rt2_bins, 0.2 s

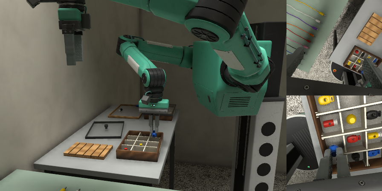R 377 115 75, -1 0 -100, 96 -29 0, 9. L 622 343 374, 0 0 -100, 0 -100 0, 110. Camera 508 1000 419, -10 -97 -22, -99 10 -1

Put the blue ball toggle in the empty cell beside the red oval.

0 128 128 121 128 126 123 255 128 128 128 128 128 128 0
